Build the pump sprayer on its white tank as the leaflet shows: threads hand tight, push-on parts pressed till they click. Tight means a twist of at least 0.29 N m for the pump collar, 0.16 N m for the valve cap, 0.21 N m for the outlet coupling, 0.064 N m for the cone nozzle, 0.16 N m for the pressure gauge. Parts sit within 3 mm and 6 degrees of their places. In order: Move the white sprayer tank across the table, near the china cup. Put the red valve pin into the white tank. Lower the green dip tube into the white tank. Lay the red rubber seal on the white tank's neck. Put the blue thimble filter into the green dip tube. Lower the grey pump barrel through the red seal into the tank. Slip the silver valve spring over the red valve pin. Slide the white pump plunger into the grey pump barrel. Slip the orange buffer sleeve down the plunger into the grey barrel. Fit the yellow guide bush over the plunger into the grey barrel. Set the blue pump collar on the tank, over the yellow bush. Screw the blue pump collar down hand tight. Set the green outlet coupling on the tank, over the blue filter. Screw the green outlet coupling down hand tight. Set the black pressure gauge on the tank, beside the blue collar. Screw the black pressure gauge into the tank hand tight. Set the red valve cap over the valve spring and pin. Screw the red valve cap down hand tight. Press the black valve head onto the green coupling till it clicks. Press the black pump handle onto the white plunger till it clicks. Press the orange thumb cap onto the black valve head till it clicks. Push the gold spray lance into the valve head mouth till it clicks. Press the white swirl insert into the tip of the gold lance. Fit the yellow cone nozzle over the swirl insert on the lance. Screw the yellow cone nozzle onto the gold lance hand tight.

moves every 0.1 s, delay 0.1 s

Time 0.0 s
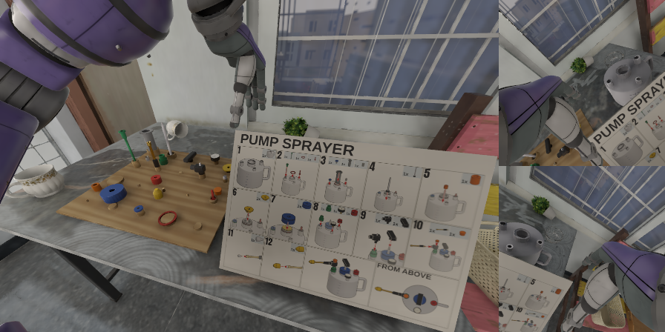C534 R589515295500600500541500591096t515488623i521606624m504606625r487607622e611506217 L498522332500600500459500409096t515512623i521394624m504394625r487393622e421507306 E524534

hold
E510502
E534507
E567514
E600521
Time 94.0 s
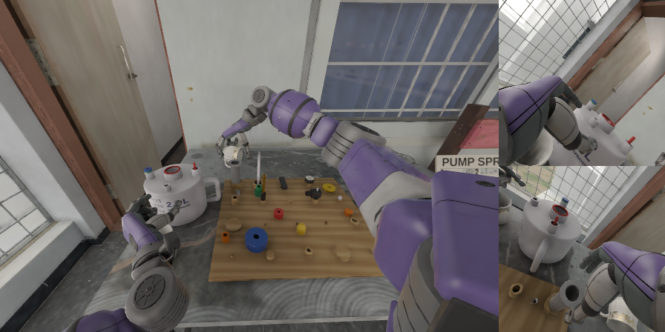C531 R485570388500600500401500513080t515500625i524594625m506594625r490540566e554536332 L444571328507514599598519491041t515492625i515414626m506456575r490460566e422580220 E452531

R501500500
hold
Ri500498500m500499500
R499503500t500504500i500494500m500495500
R498508500i500494500
R498510500t500504500i500494500m500495500
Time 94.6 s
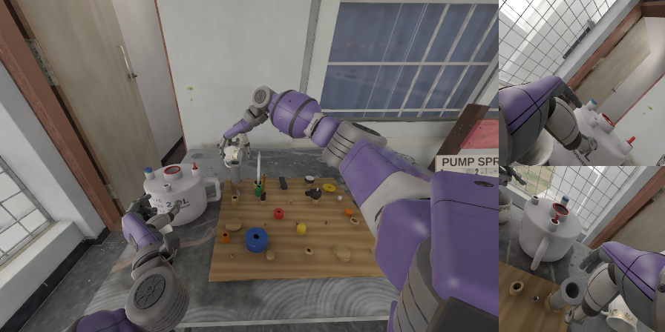C531 R485571388500600500401500513074t515501625i524590625m506591625r490540566e554537332 L444571328507514599598519491041t515492625i515414626m506456575r490460566e422580220 E452531

R499510500t500504500i500494500m500495500
R500509500t500504500i500494500m500495500
R501508501t500504500i500494500m500495500
R500506501t500504500i500495500m500495500
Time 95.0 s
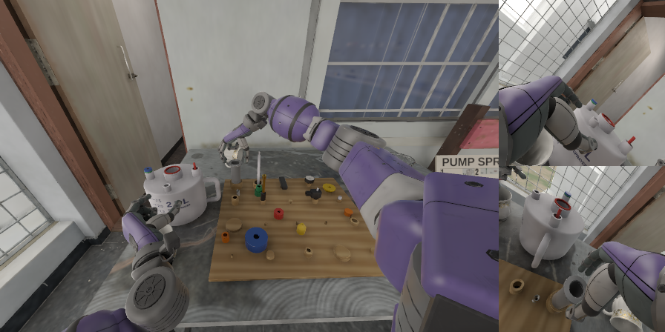C531 R485574388500600500401500513064t515506625i524584625m506586625r490540566e554538332 L444571328507514599598519491041t515492625i515414626m506456575r490460566e422580220 E452531

R500503500t500504500i500495500m500495500
Rt500504500i500495500m500495500
Rt500504500i500495500m500495500
Rt500504500i500496500m500495500
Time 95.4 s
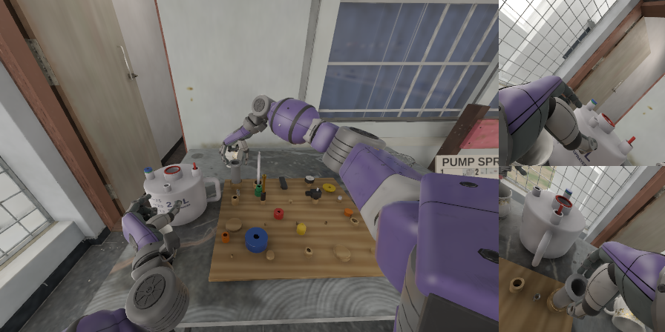C531 R485576388500600500401500513052t515511625i524576625m506579625r490540566e555539332 L444571328507514599598519491041t515492625i515414626m506456575r490460566e422580220 E452531

Rt500504500i500496500m500495500
Rt500499500i500501500m500495500
Rt500499500m500495500
Rm500495500
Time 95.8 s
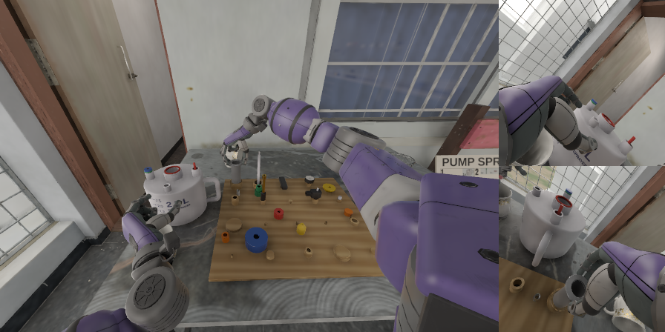C531 R485576388500600500401500513047t515512625i524574625m506574625r490540566e555539332 L444571328507514599598519491041t515492625i515414626m506456575r490460566e422580220 E452531

Rt500507499i500497500m500499499
Rt501515498i499493499m500496498r500500498
Rt501522496i499490498m500493497r500500497
Rt501521497m500490497
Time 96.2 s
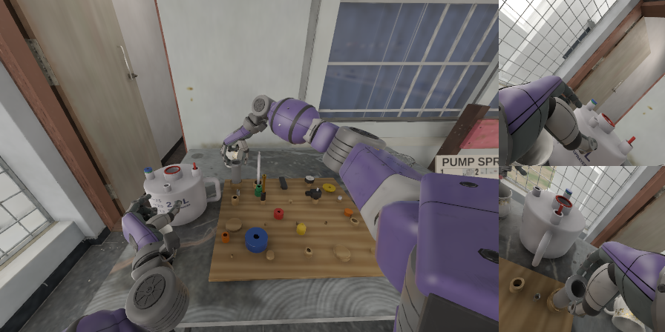C531 R485576388500600500401500513045t515514624i524574625m506573625r490540565e555539332 L444571328507514599598519491041t515492625i515414626m506456575r490460566e422580220 E452531

R500496500t501521497i499489498m500488497r500500497
R500490500r500500497
R499482500
R498474500r500501497
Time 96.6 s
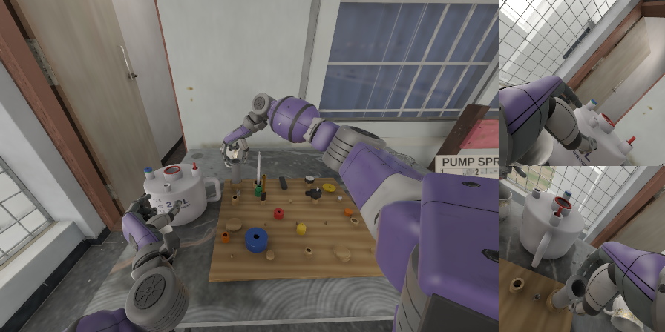C531 R485574388500600500401500513043t515515624i524573625m506572625r490540561e554538332 L444571328507514599598519491041t515492625i515414626m506456575r490460566e422580220 E452531

R494470500
R487471499
R477470498i499491498r500501498
R468469497e468483504
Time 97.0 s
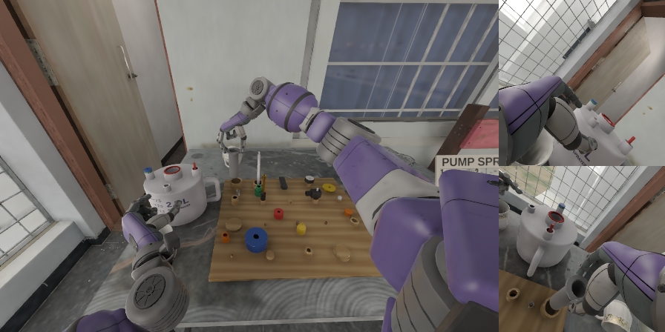C531 R482562388500600500401500513043t515514624i524572625m506572625r490541558e550534333 L444571328507514599598519491041t515492625i515414626m506456575r490460566e422580220 E452531

R462467494e465479502
R462466492r500501498
R462466488
R463468484
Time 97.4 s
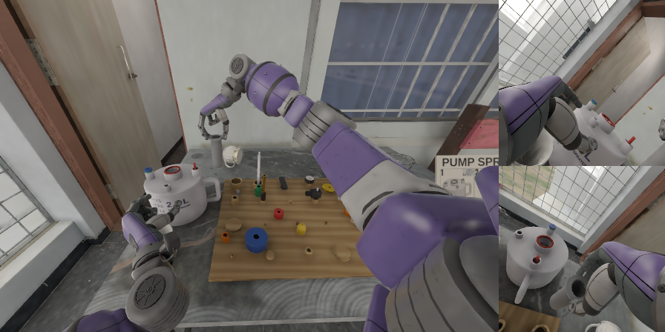C531 R467548386500600500401500513042t515514624i524572625m506572625r490543556e535526333 L444571328506514599598519491041t515492625i515414626m506456575r490460566e422580220 E452531

R465473479
R464479473
R465484468
R470489467e492494498
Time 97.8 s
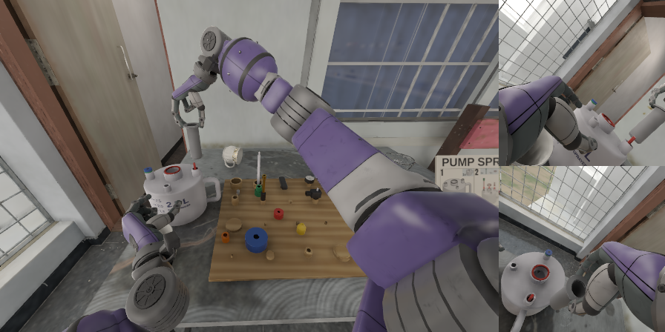C531 R451536377500600500401500513042t515514624i524572625m506572625r490543555e523519331 L444571328506514599598519491041t515492625i515414626m506456575r490460566e422580220 E452531

R477495470
R484500476
R490505484
R494507490
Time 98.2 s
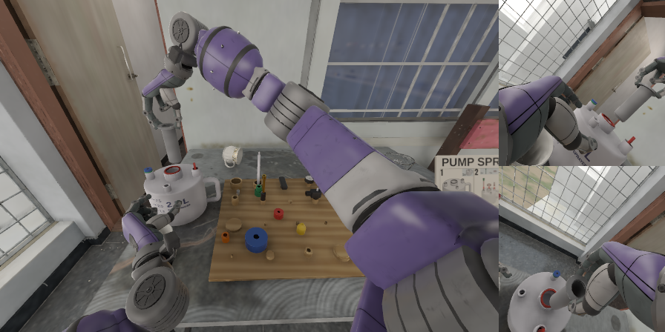C531 R439533363500600500401500513042t515514624i524572625m506572625r490543555e521519331 L444571328507514599598519491041t515492625i515414626m506456575r490460566e422580220 E452531

R497505494
hold
hold
R500501500
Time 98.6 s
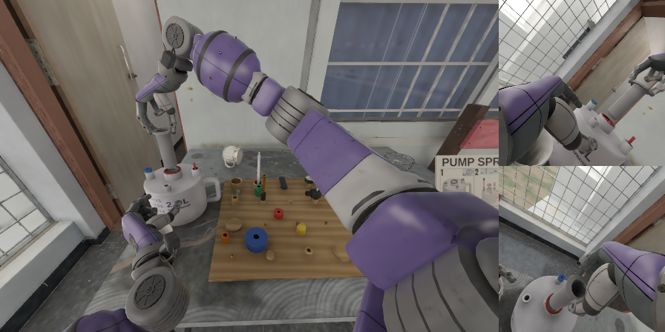C531 R438535360500600500401500513042t515514624i524572625m506572625r490543555e521520331 L444571328507514599598519491041t515492625i515414626m506456575r490460566e422580220 E452531

R499505501500500499500
R498508501501500498500
R498509500
R499508500501500500500
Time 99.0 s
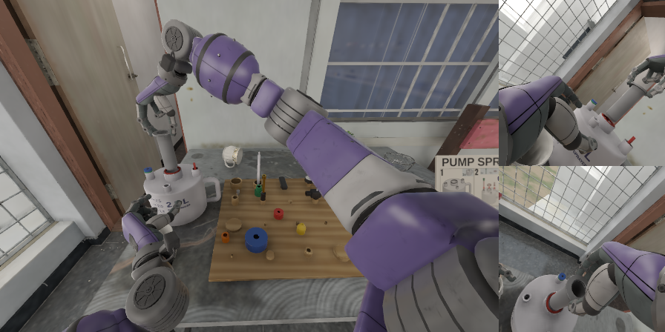C531 R438537361501600501401501513042t515514624i524572625m506572625r490543555e521521331 L444571328507514599598519491041t515492625i515414626m506456575r490460566e422580220 E452531

R500513500
R500519500
R500525500
R500529500
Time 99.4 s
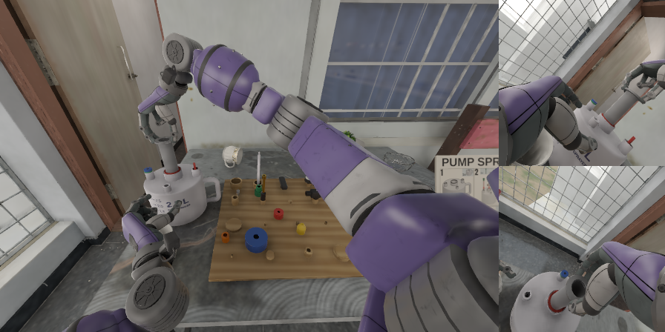C531 R437543361502600502401501513042t515514624i524572625m506572625r490543555e522524332 L444571328507514599598519491041t515492625i515414626m506456575r490460566e422580220 E452531

R500533500
R500532500e508512502
R500528500
R500523500
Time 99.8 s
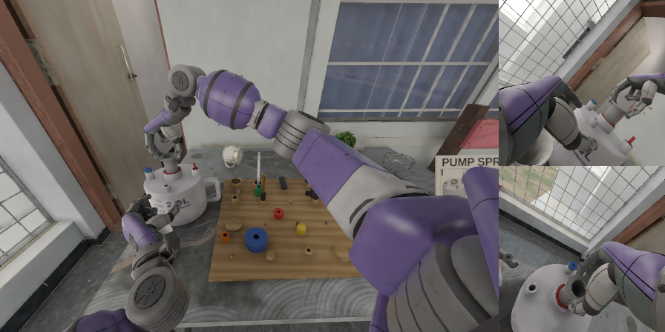C531 R437557361502600502401501513042t515514624i524572625m506572625r490543555e526531333 L444571328507514599598519491041t515492625i515414626m506456575r490460566e422580220 E452531

R500516500
R500510500
hold
hold
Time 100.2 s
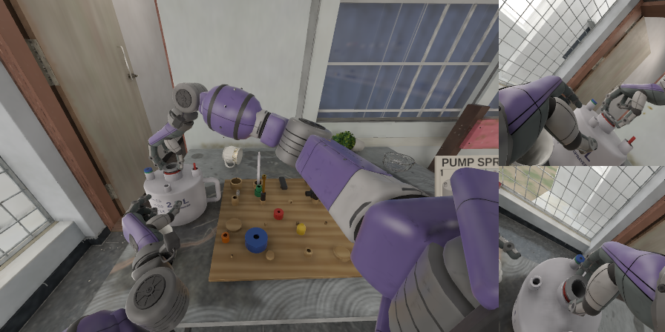C531 R437565361502600502401501513042t515514624i524572625m506572625r490543555e527534333 L444572328507514599598519491041t515492625i515414626m506456575r490460566e422580220 E452531

hold
Rt501511499i499495499m500494498
Rt501500500i500499500m500499500
Rt500499500i500501500m500501500
R500500500t500499500i500502500m500502500
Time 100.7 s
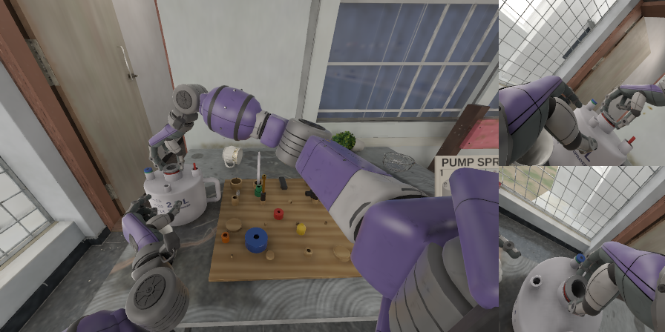C531 R437565361501600502401501513044t515513624i524573625m506572625r490543555e527535333 L444572328507514599598519491041t515492625i515414626m506456575r490460566e422580220 E452531

Rt500499500i500503500m500503500
Rt500498500i500503500m500503500
Rt500493500i500509500m500511500r500498504
Rt500495500i500509500m500511500r500497506
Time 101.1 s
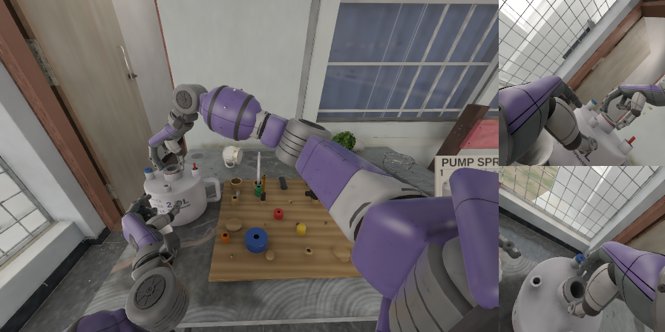C531 R437565361501600502401501513049t515511624i524576625m506575626r490543555e527535333 L444572328507514599598519491041t515492625i515414626m506456575r490460566e422580220 E452531

Rt500498500r500497507
Rt500502500i499499500m500499500r500499507
R501496500t500508500i499493501m500491500r500500505
R501491501t500512500i500489501m500489500
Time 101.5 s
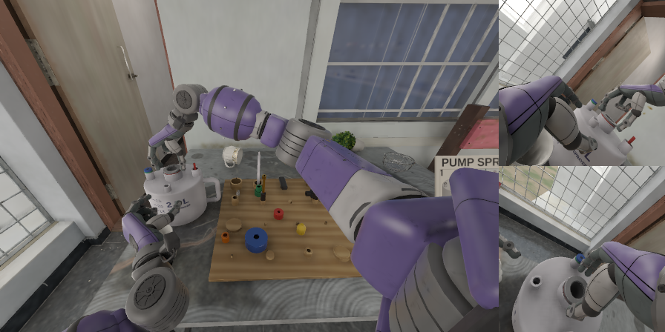C531 R437565361501600502401501513062t515507625i524584625m506585626r490540563e527535333 L444572328507514599598519491041t515492625i515414626m506456575r490460566e422580220 E452531

R503486503t499511500i500495500m500494500
R506485506t500504500i500496500m500496500
R513488513t500503500
R522494521t500503499i500496499m500496499
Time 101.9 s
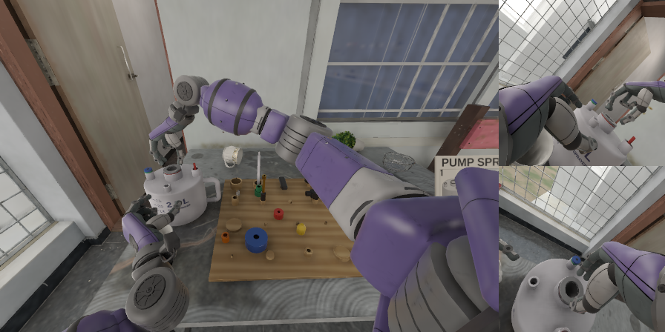C531 R439559363501600502401501513041t515519625i524575626m506574626r490540566e528532333 L444572328507514599598519491041t515492625i515414626m506456575r490460566e422580220 E452531

R531503526t500501500i500499500m500499500
R537511526499500500500
R541516522t500499500i500501500m500501500
R543520517e534508499
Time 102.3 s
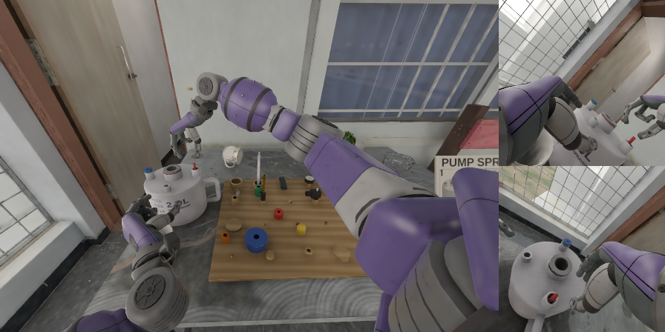C531 R452560372501600501401501513038t515520624i524573626m506573626r490540566e534533334 L444572328507514599598519491041t515492625i515414626m506456575r490460566e422580220 E452531

R543526512e538508497
R539531506500500501500e537511495
R536536502e536510493
R533537499499500500500
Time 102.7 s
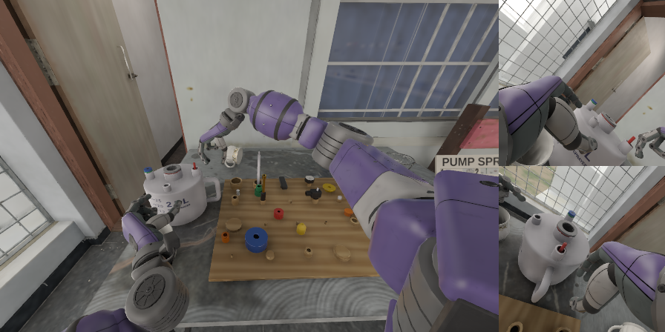C531 R472573378500600501401500513038t515520624i524573625m506573625r490540566e554538332 L444571328507514599598519491041t515492625i515414626m506456575r490460566e422580220 E452531

R532537497
R528533495
R522527495
R514518497
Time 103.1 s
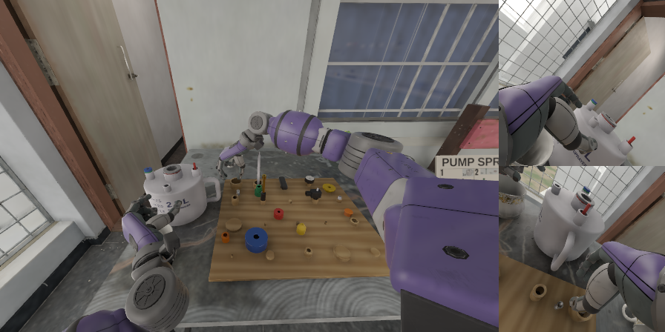C531 R485588376501600500401501513038t515520624i524573625m506573625r490540566e566541328 L444571328507514599598519491041t515492625i515414626m506456575r490460566e422580220 E452531

R508511498
hold
hold
R500501500
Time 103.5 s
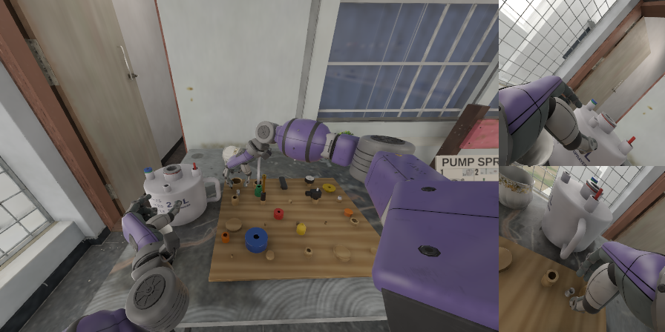C531 R488592376500600500401500513038t515520624i524573625m506573625r490540566e567541327 L444571328507514599598519491041t515492625i515414626m506456575r490460566e422580220 E452531

R499506500t500505500i500495500m500495500
R498510500
R499512500i500495500m500495500
R500511500t500504500i500495500m500495500
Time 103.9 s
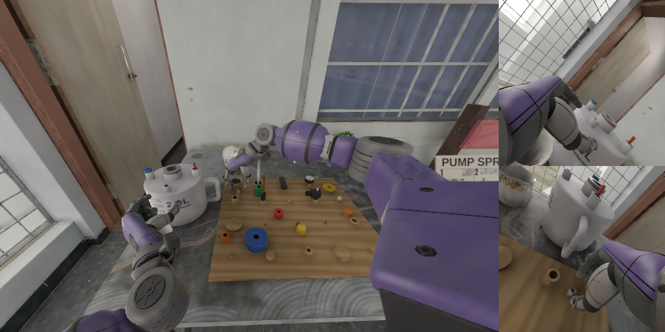C531 R487595376501600500401501513031t515523624i524569625m506569625r490540566e567542327 L444571328507514599598519491041t515492625i515414626m506456575r490460566e422580220 E452531

R500509500i500495500m500495500
R500508500t500503500i500495500m500495500
Rt500504500i500495500m500495500
Rt500504500i500495500m500495500
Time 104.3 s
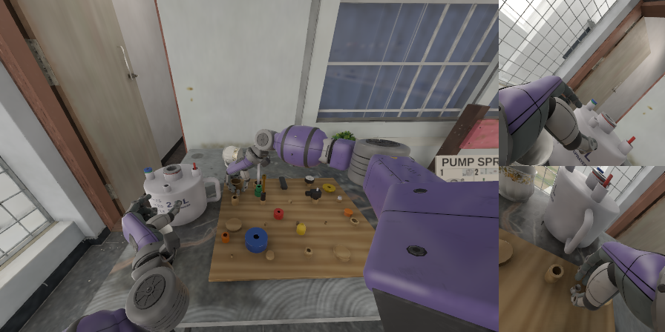C531 R488599376501600500401501513021t515527624i524564625m506563625r490540566e567543327 L444571328507514599598519491041t515492625i515414626m506456575r490460566e422580220 E452531

R500500500t500504500i500495500m500495500
Rt500504500i500495500m500495500
Rt500504500i500495500m500495500
Rt499504500i500495500m500495500
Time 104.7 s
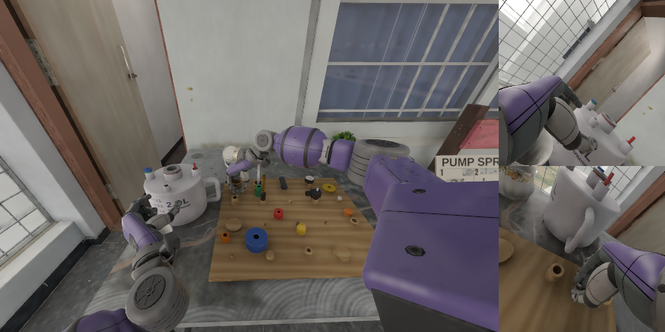C531 R487599376501600500401501513011t516532624i524557626m506557625r490540566e567543327 L444571328507514599598519491041t515492625i515414626m506456575r490460566e422580220 E452531

Rt499500500i500494500m500495500
Rt500504499i499498499m500499499
Rt501509497i499497498m500498498r500500497
Rt501508497i499500498m500499498
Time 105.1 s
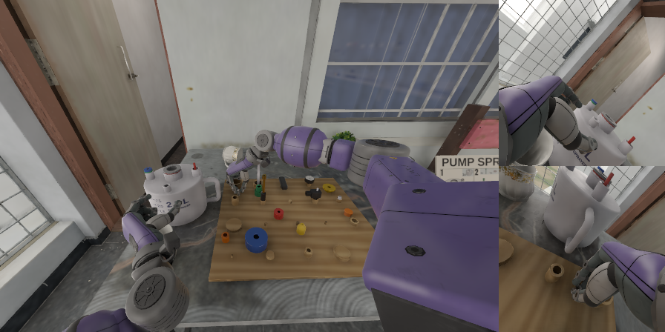C531 R488599376501600500401501514006t515532625i524553626m506554626r490540566e567543327 L444571328507514599598519491041t515492625i515414626m506456575r490460566e422580220 E452531

Rt501506498r500500497
Ri499497499r500500497
R500499500t501504499
R500494500
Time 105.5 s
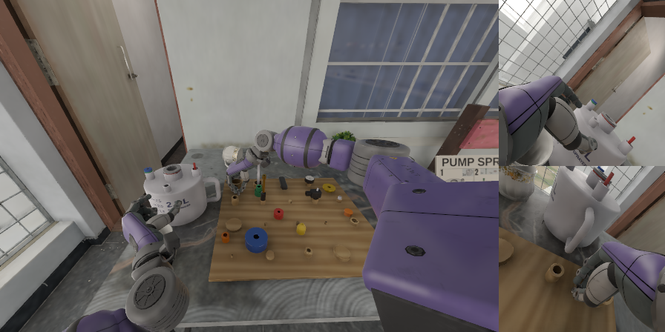C531 R488599376501600500401501514006t516534624i524556625m506555625r490540562e567543327 L444571328507514599598519491041t515492625i515414626m506456575r490460566e422580220 E452531

R499487500r500501498
R498479500
R496473498
R490466495
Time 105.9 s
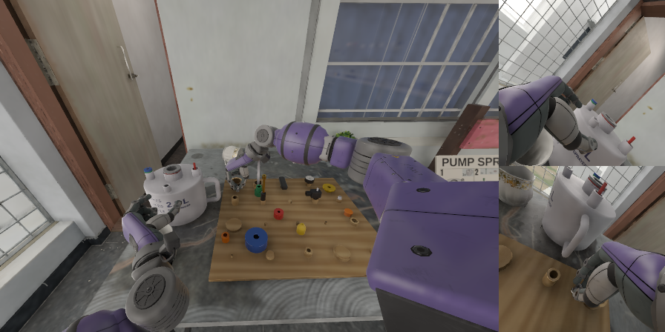C531 R487594376500600500401500514006t516534624i524555626m506555625r490541559e567542327 L444571328507514599598519491041t515492625i515414626m506456575r490460566e422580220 E452531

R483459493
R477458491e486490506
R473457489
R471460488
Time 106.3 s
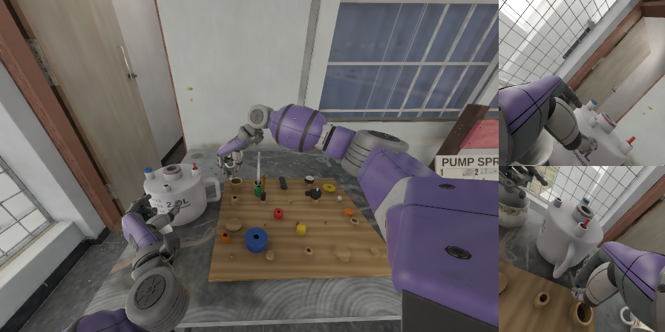C531 R480577373500600500401500513006t516534624i524555626m506555625r490541559e563538329 L444571328507514599598519491041t515492625i515414626m506456575r490460566e422580220 E452531

R468462488
R468465488
R470467487
R474475489500500501500
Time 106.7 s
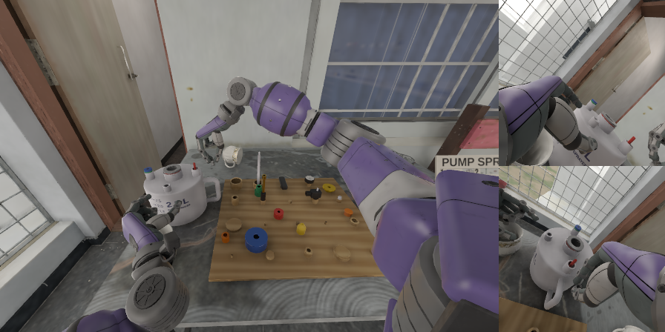C531 R465558367501600500401501513006t516534624i524555626m506554625r490541559e549534333 L444571328506514599598519491041t515492625i515414626m506456575r490460566e422580220 E452531

R478484491
R483495493
R488503495e492498501
R494504498e498499500
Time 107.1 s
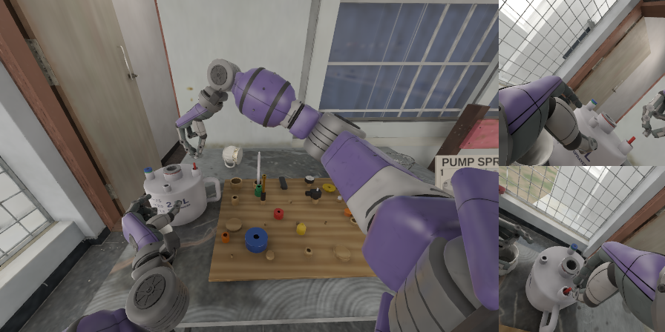C531 R457552363500600500401500513006t516534624i524555626m506554625r490541559e543532334 L444571328506514599598519491041t515492625i515414626m506456575r490460566e422580220 E452531

Re501498500
R500501500
hold
hold
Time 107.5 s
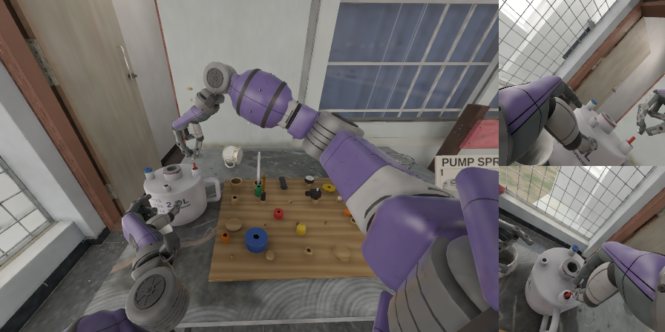C531 R455554362500600500401500513006t516534624i524555626m506554625r490541559e542532334 L444571328507514599598519491041t515492625i515414626m506456575r490460566e422580220 E452531

R500504500501500499500
R499507501502500498500
R499508501
R499507500
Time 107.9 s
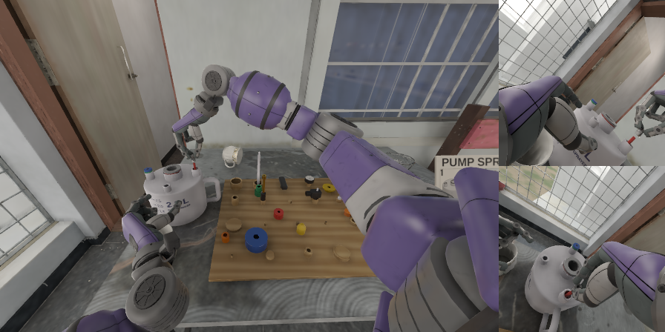C531 R455556363502600502401501513006t516534624i524555626m506554625r490541559e542532334 L444571328507514599598519491041t515492625i515414626m506456575r490460566e422580220 E452531

R500507500
R501507500
R501507500
R500506500
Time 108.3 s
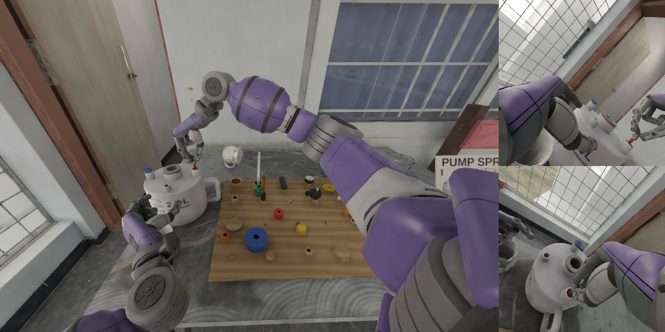C531 R455559363502600502401502513006t516534624i524555626m506554625r490541559e543533334 L444571328507514599598519491041t515492625i515414626m506456575r490460566e422580220 E452531

R500506500
R500506500
R500506500t499504499r500501499
R500507500
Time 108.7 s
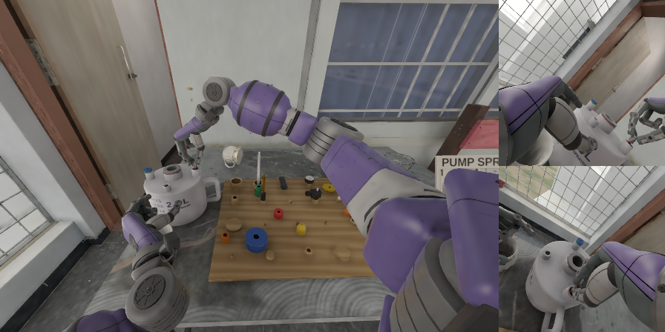C531 R455561363502600502401501513006t516534624i524555626m506554625r490541559e543534333 L444571328507514599598519491041t515492625i515414626m506456575r490460566e422580220 E452531

R500507500
R500505500
R500503500
hold
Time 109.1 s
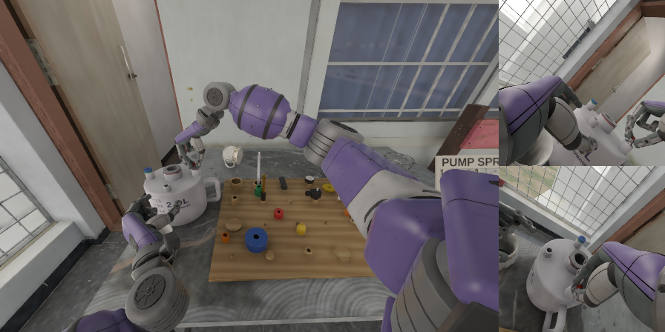C531 R455564363502600502401501513006t515534624i524555626m506555625r490542558e544536333 L444571328507514599598519491041t515492625i515414626m506456575r490460566e422580220 E452531

hold
hold
Rt500502500i500498500m500499500
Rt501500500i500499500m500499500
Rt500499500i500501500m500501500
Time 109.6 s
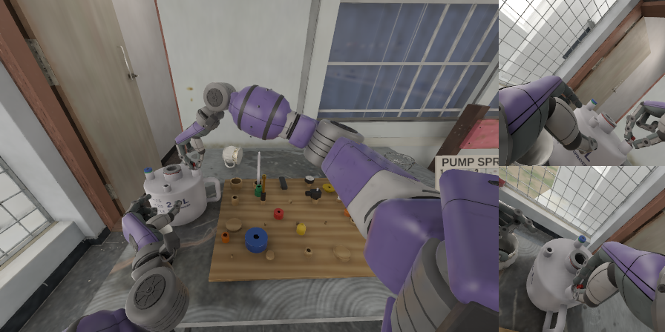C531 R455564363502600502401501513006t515533624i524555626m506555625r490542558e544536333 L444571328507514599598519491041t515492625i515414626m506456575r490460566e422580220 E452531

Rt500499500i500502500m500502500
Rt500498500i500503500m500503500
R500499500t500497500i500503500m500503500
R500496500t500494500i500509500m500509500r500499503
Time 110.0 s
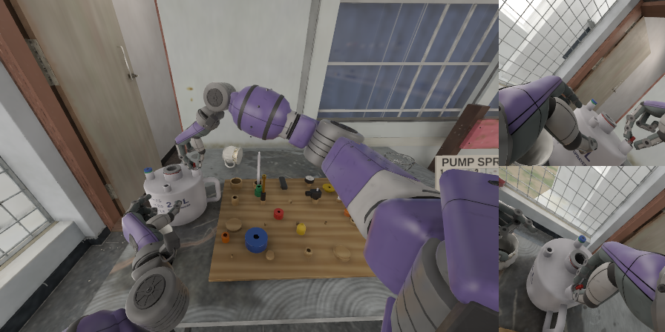C531 R455564363502600502401501513011t515531624i524557626m506557625r490542558e544536333 L444571328507514599598519491041t515492625i515414626m506456575r490460566e422580220 E452531

R500492500t500496500r500499505
R500488500t500499500r500499505
R500486500r500499504
R500488499m500501500r500499503
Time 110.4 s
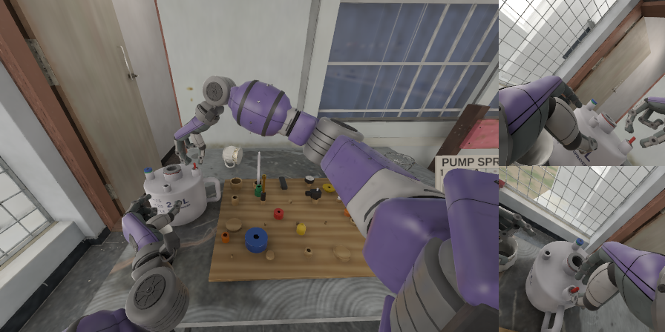C531 R455559363502600502401501513023t515528624i524566626m506565625r490541564e543534334 L444571328507514599598519491041t515492625i515414626m506456575r490460566e422580220 E452531

R499490500
R500494500r500500501
R500498500
hold
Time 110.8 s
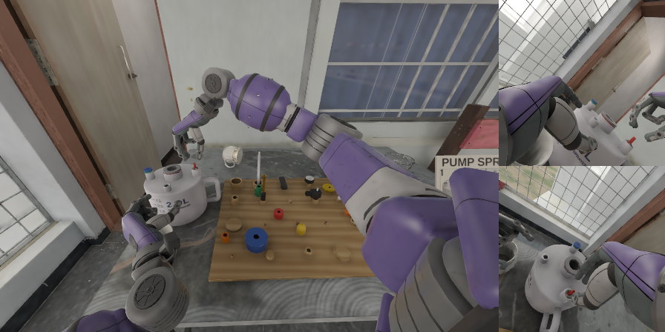C531 R455557363502600502401501513023t515528624i524566626m506566625r490540566e542533334 L444571328507514599598519491041t515492625i515414626m506456575r490460566e422580220 E452531

hold
Rt500498500i500502500m500499500
Rt500490502i499512502m499492494
Rt500476502i497526502m499479476
Rt500467500i494533499m499478459
Rt500470497i494526496m501489464
Ri494514496m501499476
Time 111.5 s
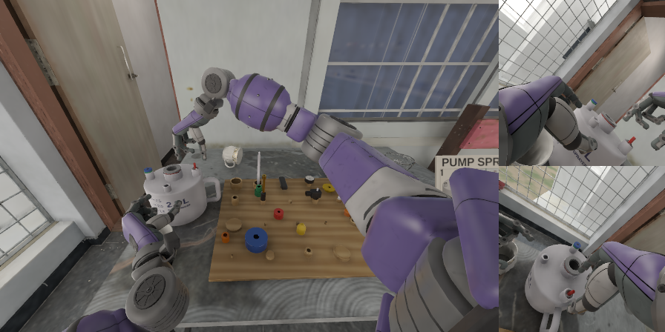C531 R455557363502600502401501513048t515505627i521591628m505545600r490540566e542533334 L444571328507514599598519491041t515492625i515414626m506456575r490460566e422580220 E452531

Rm501500489
Rm500500494
hold
R503500502t500510501i500495501
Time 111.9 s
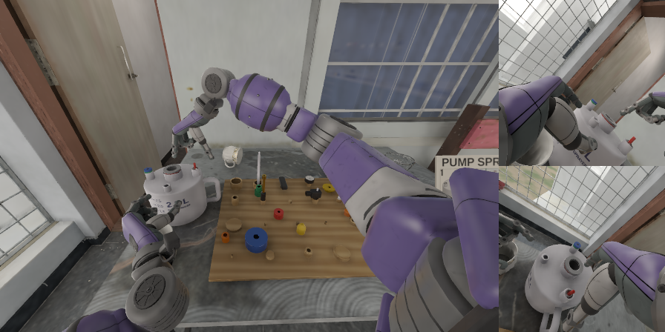C531 R455557363502600502401501513071t515488623i515605624m506543575r490540566e542533334 L444571328507514599598519491041t515492625i515414626m506456575r490460566e422580220 E452531

R509500504t500515501i500489501
R516501508t500515501i500488501
R523501512t500512500i500487500
R532501516t500513500i500487500
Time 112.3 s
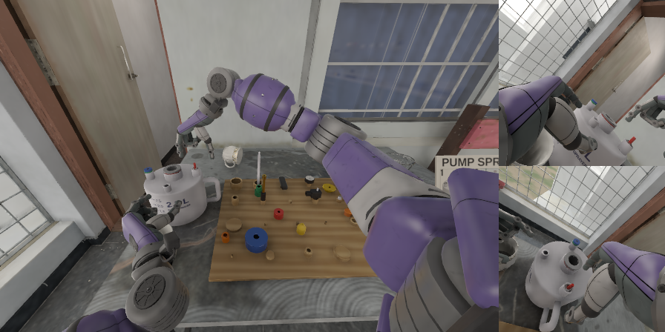C531 R459557365502600502401501513052t515502624i515594625m506544574r490540566e545533333 L444571328507514599598519491041t515492625i515414626m506456575r490460566e422580220 E452531

R541502520t500514500i500487500
R547503523499500500500t500511500i500488500e530498493
R548503524t500503500i500497500
R546502523499500501500t500498500i500499500
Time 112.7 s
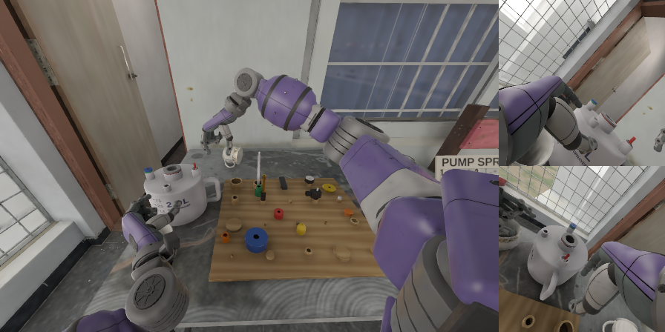C531 R476558373501600501401501514029t515517624i515578625m506544574r490540566e556533331 L444571328507514599598519491041t515492625i515414626m506456575r490460566e422580220 E452531

R546502523t500502500i500497500
R546503523t500502500i500495500m500500499
R541502520t500501500i500499500m501500500
R533502516499500500500t500502500i500498500
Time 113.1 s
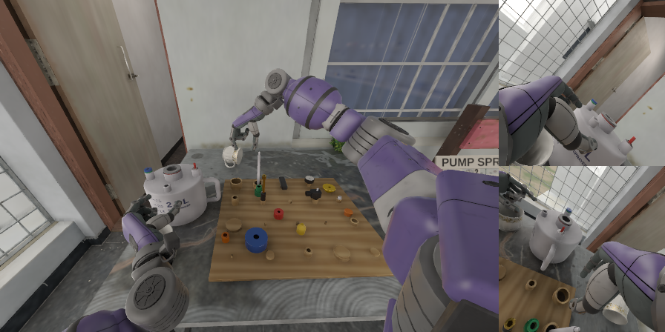C531 R499559385500600501401500514025t515518624i515574625m506544574r490540566e565533328 L444572328507514599598519491041t515492625i515414626m506456575r490460566e422580220 E452531

R523501511t500507499i500494499m500500499r500500498
R514501507t500502500i500498500m499500500r500501500
R506500503t500499500i500501500r500500501
Rm500500501
